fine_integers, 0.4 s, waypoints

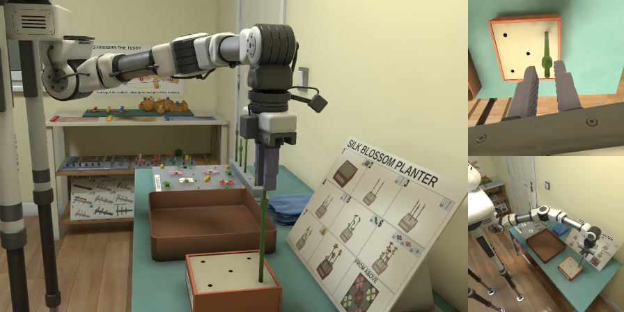R 630 -533 248, 0 0 -100, 19 -98 0, 20. Base. Camera 434 -1248 466, 19 95 -23, 98 -19 2
63019,-53330,24771,-31229,-3040,-74,1959,0,0,0

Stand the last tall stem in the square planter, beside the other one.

65549,-38991,28030,-31122,-3525,-130,1959,-8,4,0
